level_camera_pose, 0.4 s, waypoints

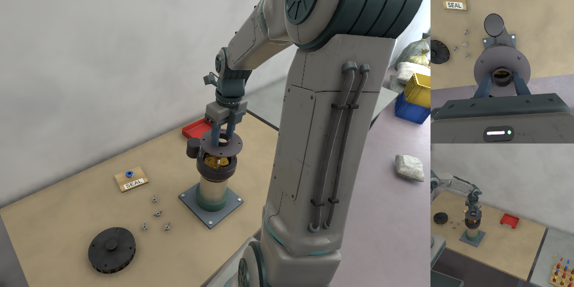R 66 458 560, 0 100 0, 75 0 66, 45. Base. Camera 1529, 7 65 76, 100 -10 0
R517614390500600500575500566045 B500500500

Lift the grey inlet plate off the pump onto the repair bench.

R544616408500600500596501527035
